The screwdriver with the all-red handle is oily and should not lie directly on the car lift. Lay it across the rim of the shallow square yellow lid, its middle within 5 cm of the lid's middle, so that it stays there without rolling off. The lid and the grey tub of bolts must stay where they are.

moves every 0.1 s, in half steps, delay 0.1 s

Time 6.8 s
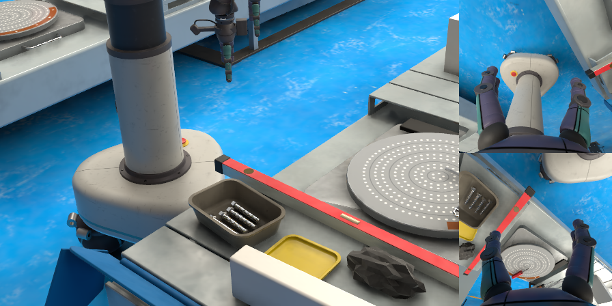C531 R491649578500600500498500600083t500450596i508549597m492549597e498551583 L507649636500600500502500400083t500550596i508451597m492451597e479570668

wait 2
R500498500 L500498500
Re502500502 Le505506513
Le508512519
Le508514521
Re506500501 Le510514520
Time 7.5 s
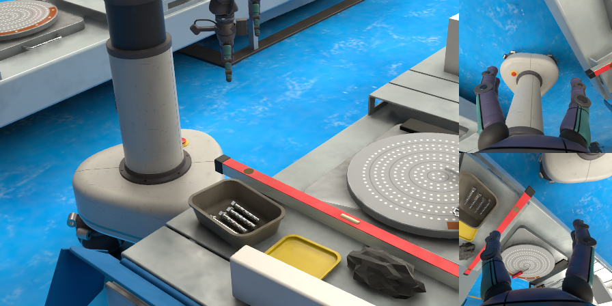C531 R491649578500600500498500600083t500450596i508549597m492549597e499551584 L507649636500600500502500400083t500550596i508451597m492451597e480572671

Re506500501 Le510514520
Re507500503 Le511516522
Re509500502 Le511518522
Re509500502 Le511520522
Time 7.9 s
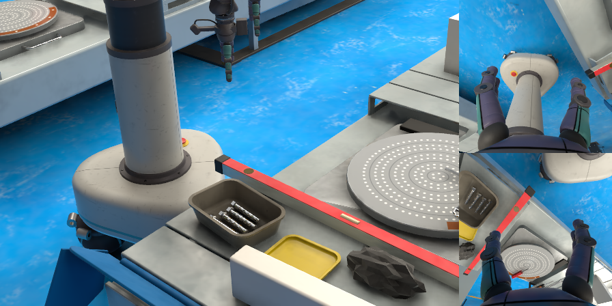C531 R491649578500600500498500600083t500450596i508549597m492549597e500551584 L507649636500600500502500400083t500550596i508451597m492451597e482576676

R500498500e509500502 Le511522522
Re509500502 L500498500e513522522
Re508502500 Le513524522
Re508502500 Le512524520
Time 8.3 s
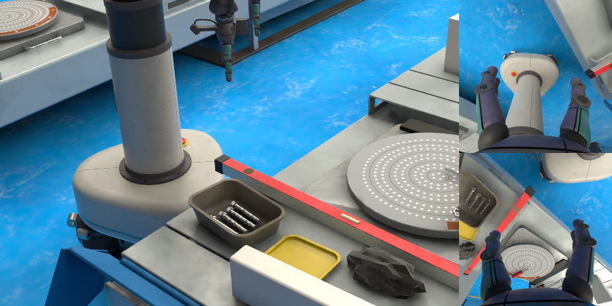C531 R491649578500600500498500600083t500450596i508549597m492549597e502552585 L507649636500600500502500400083t500550596i508451597m492451597e485581681

Re506502501 Le512526520
Re506500501 Le512526518
Re504500501 Le511528516
Re504500501 L500498500e511528516
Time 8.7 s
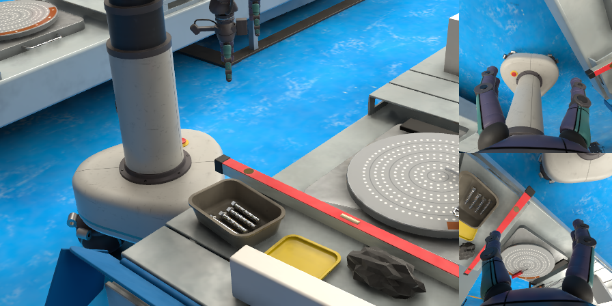C531 R491648578500600500498500600083t500450596i508549597m492549597e503552585 L507649636500600500502500400083t500550596i508451597m492451597e487587684

Re502500500 Le513528514
Re500498500 Le513528514
Re498498500 Le513528512
Re496498499 Le510528510
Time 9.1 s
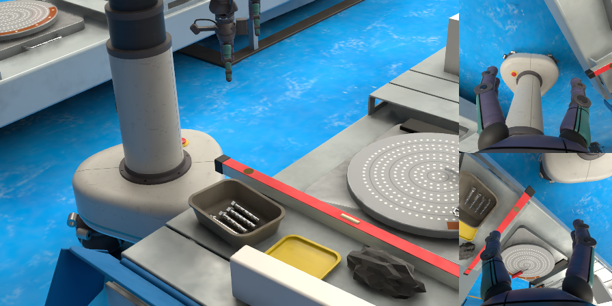C531 R491649578500600500498500600083t500450596i508549597m492549597e503552585 L507649636500600500502500400083t500550596i508451597m492451597e490593687

Re496498499 Le510526510
Re493498497 Le510526508
Re491498498 Le509526506
Re489496498 Le509526506
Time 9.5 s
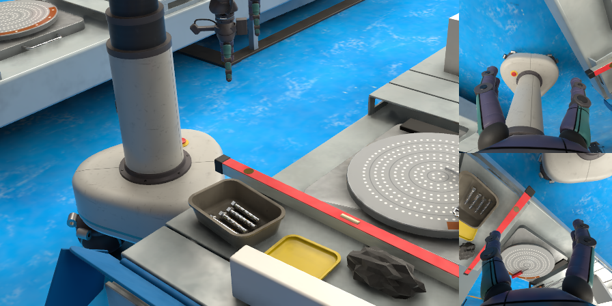C531 R491648578500600500498500600083t500450596i508549597m492549597e502551584 L507649636500600500502500400083t500550596i508451597m492451597e492598689

Re487496496 Le509526506
Re485496495 Le509526504
Re483496495 Le509524504
Re481496496 Le509524502
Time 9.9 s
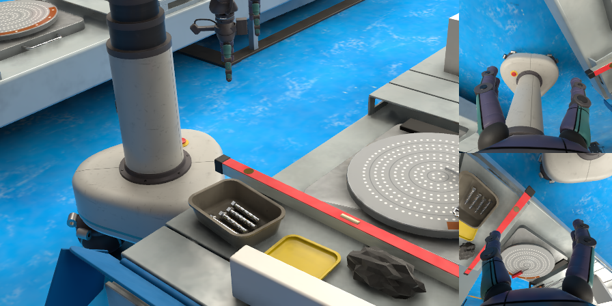C531 R491648578500600500498500600083t500450596i508549597m492549597e499551584 L507649636500600500502500400083t500550596i508451597m492451597e494604690

Re478496494 Le509524502
Re476496495 Le509524502
Re472498493 Le508524500
Re470498492 Le508524500
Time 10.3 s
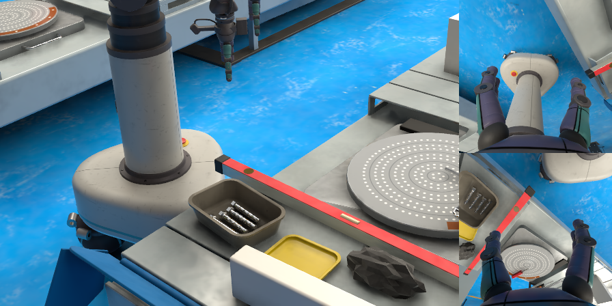C531 R491648578500600500498500600083t500450596i508549597m492549597e494550582 L507649636500600500502500400083t500550596i508451597m492451597e496609691

Re467498490 Le508524500
Re465500491 Le508522498
Re464502491 L500500500e508522498
Re461504489 Le508522498
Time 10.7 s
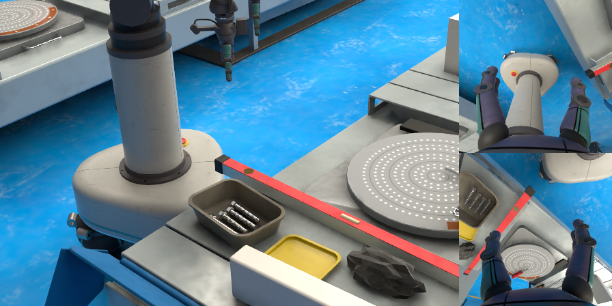C531 R491648578500600500498500600083t500450596i508549597m492549597e486550580 L507649636500600500502500400083t500550596i508451597m492451597e498614690

Re459506488 Le508522498
Re457508488 Le507522496
Re455510489 Le507522496
R500500500e459512490 Le505520497
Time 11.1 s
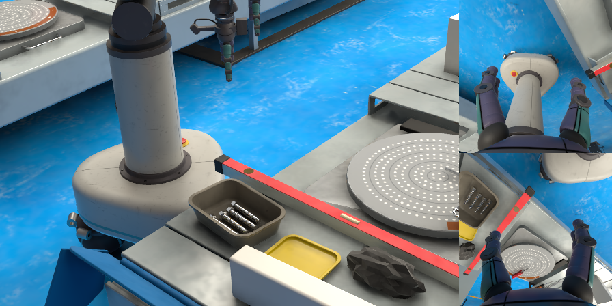C531 R491648578500600500498500600083t500450596i508549597m492549597e477552578 L507649636500600500502500400083t500550596i508451597m492451597e499619690

Re466512493 Le505516497
Re472510493 Le504512497
Re476510495 L500502500e504510499
R500502500e479510496 Le502510500
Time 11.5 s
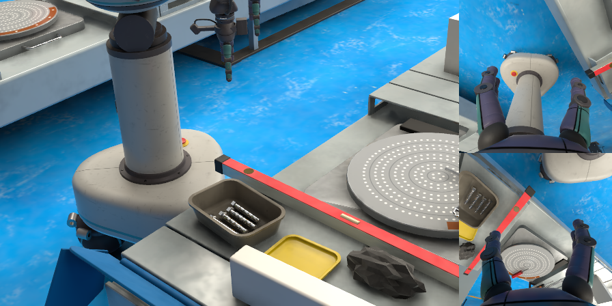C531 R491648578500600500498500600083t500450596i508549597m492549597e470554577 L507649636500600500502500400083t500550596i508451597m492451597e500621689

Re483510497
hold
Re489506498 Le502506500
hold
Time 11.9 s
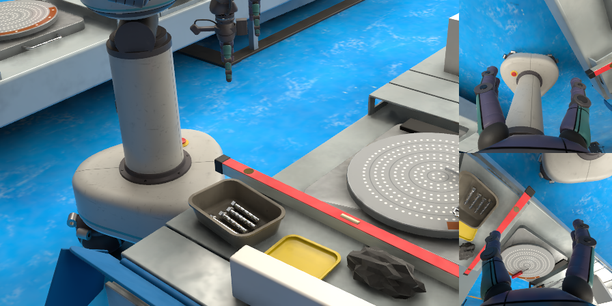C531 R491649578500600500498500600083t500450596i508549597m492549597e467555576 L507649636500600500502500400083t500550596i508451597m492451597e501623689

hold
hold
hold
R518502476496510493500t500502500i500499500m500499500 L497500515e501494516
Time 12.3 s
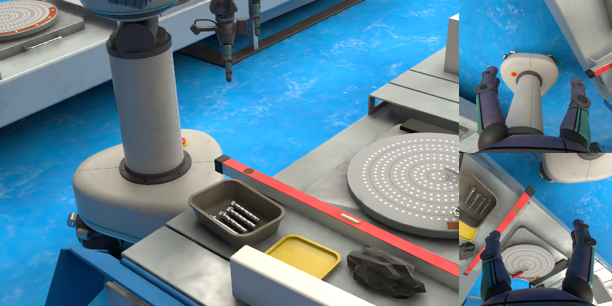C531 R491649578500600500498500600083t500450596i508549597m492549597e467556576 L507649636500600500502500400083t500550596i508451597m492451597e501623689

R537506450495520485500t500505500i500495500m500495500 L494500530e501486535
R552514433494524481500t500508500i500492500m500492500 L494500540e499482545
R558522425494524481500t500510500i500490500m500490500 L493500544e496478552
R560530423494524481500t500510500i500489500m500489500 L490500551e491478559
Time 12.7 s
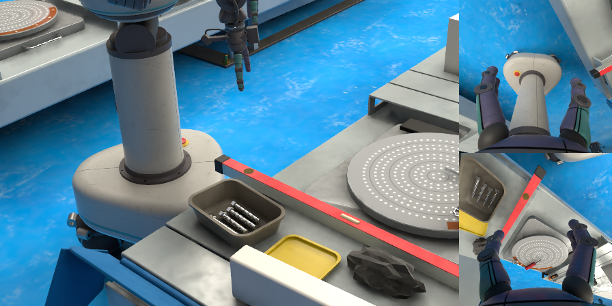C531 R501652564512599495514503599072t500458596i508541597m492541597e470560571 L506649644500600500502500400083t500550596i508451597m492451597e500619698

R560536425494524481500t500508500i500489500m500489500 L489500555e487478558
R559542427492524481500t500507500i500489500m500489500 L489500559e482472563
R557548427492524479500t500505500i500496500m500496500 L490500561e478474562
R553552430494524479500t500505500i500496500m500496500 L490500563e472486563
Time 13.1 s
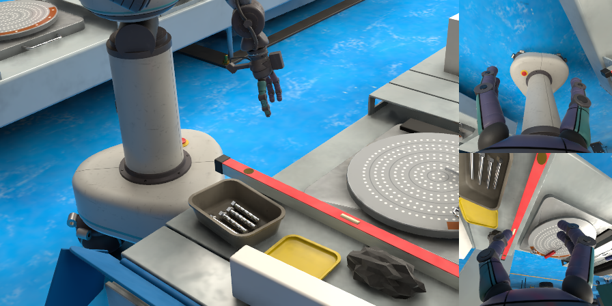C531 R514661548524596487532505595051t500467597i508530597m492530597e480570565 L504649657500600500502500400083t500550596i508451597m492451597e497614711

R554554432494524481500t500501500i500497499m500497499 L488500564e467496560
R552556434494524481500t500513499i500486498m500486498 L488500564e461500561
R550560435494524481500t500499500i500499500m500499500 L488500562e458502557
R549562437494524481500t500500499 L489500559
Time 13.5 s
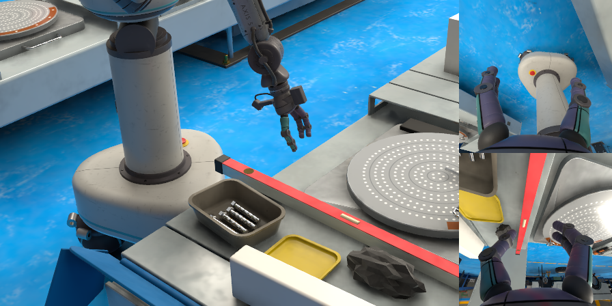C531 R525673534534591478549503587036t500474596i508522596m492522596e487586559 L501649670500600500502500400083t500550596i508451597m492451597e489614724

R547562442494524481500t500499500i500504501m500504501 L491500557
R542558447494524481500t500500499i500503500m500503500 L492498553
R538554454492524481500t500501500 L491500549
R531546463492524481500 L492500542
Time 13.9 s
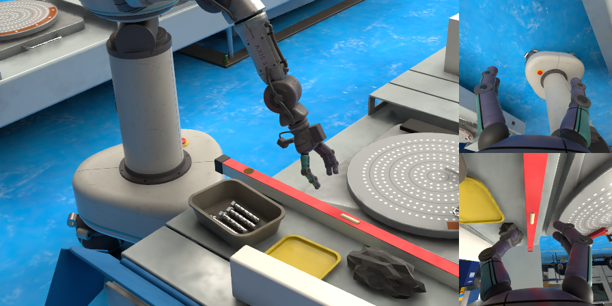C531 R534686522541585467564499576043t500472596i508527597m492527597e492604557 L499649682500600500502500400083t500550596i508451597m492451597e480613733

R523538473494522481500 L493500534
R513522485 L496498519
R505508495499504496500 L499500506
hold
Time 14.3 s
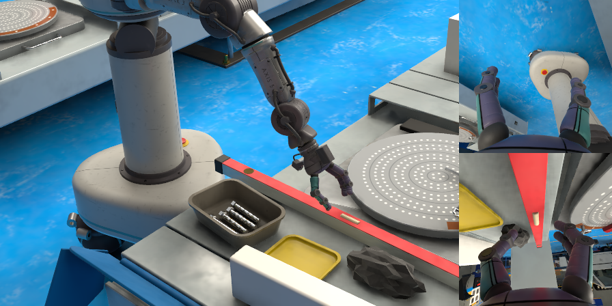C531 R538691518545580460572495570044t500472596i508527597m492527597e493614559 L498649686500600500502500400083t500550596i508451597m492451597e475612736

R500500500
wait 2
R504518497
R509536494
R513542491
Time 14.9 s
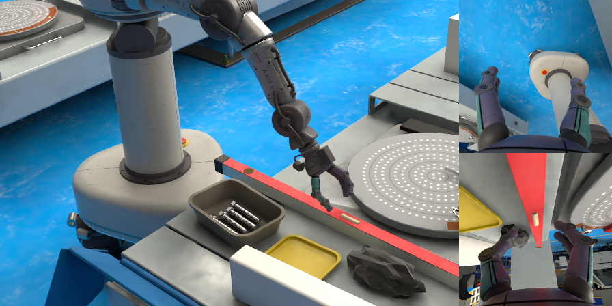C531 R539694517545580460572495570044t500472596i508527597m492527597e492619559 L499649686500600500502500400083t500550596i508451597m492451597e475612736

R515536491
R517530493500498498500
R508520490500500498500
R500508490
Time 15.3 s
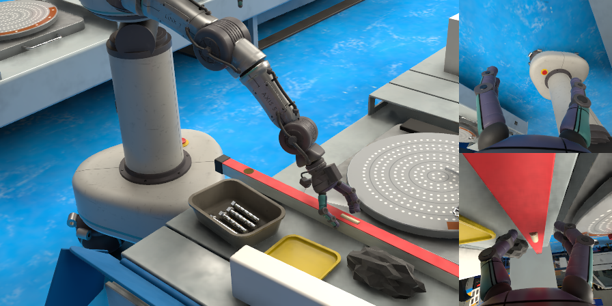C531 R542701516545580460571495570044t500472596i508527597m492527597e487634560 L499649686500600500502500400083t500550596i508451597m492451597e475612736

R499502496
hold
Rt500502500i500498500m500498500
Rt500505500i500495500m500495500
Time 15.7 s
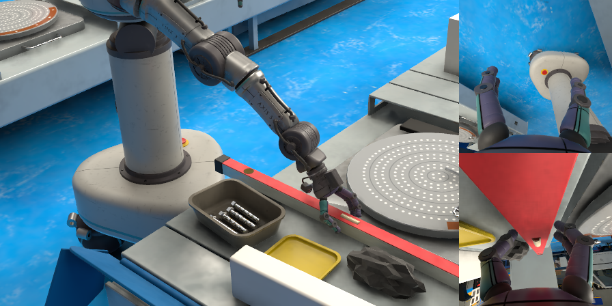C531 R541702515545580460572495570043t500472596i508527597m492527597e486636560 L499649686500600500502500400083t500550596i508451597m492451597e475612736

Rt500508500i500491500m500491500
Rt500511500i500489500m500489500
Rt500512500i500488500m500488500
Rt500504499i500497499m500497499
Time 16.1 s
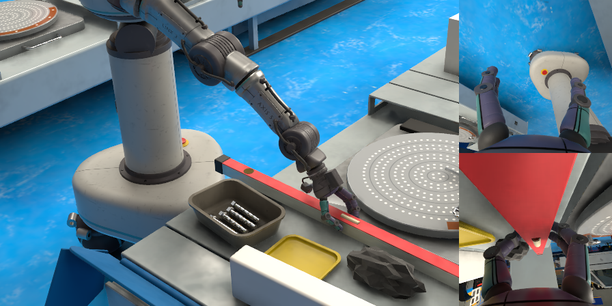C531 R542702515545580460571494570024t500482596i508517597m492518597e486636560 L499649686500600500502500400083t500550596i508451597m492451597e475612736

Rt500516494i500488496m500487496
Rt500528483i500478489m500477489
R500496500t500533475i500472485m500471485
R502484500t500532476
R502470500t500532476i500472485m500471484
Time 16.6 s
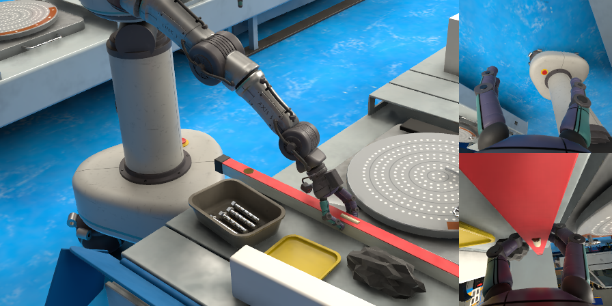C531 R541702515545580460571495570020t500485595i508516596m492516597e487633559 L499649686500600500502500400083t500550596i508451597m492451597e475612736

R500454500i500471485
R498444498t500531477
R498446498
R500456500
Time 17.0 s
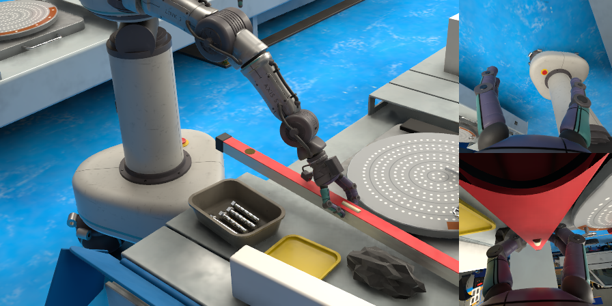C531 R541692515545580460572494570019t500485595i508516596m492516597e491618557 L499649686500600500502500400083t500550596i508451597m492451597e475612736

R500472500
hold
hold
hold
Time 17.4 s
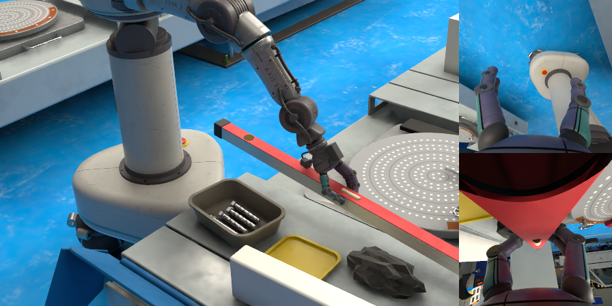C531 R541688515545580460572495570019t500485595i508516596m492516597e491615557 L499649686500600500502500400083t500550596i508451597m492451597e475612736

R504478511498494502500
R507460525496488503500
R512454549496484503500
R517456572496484503500
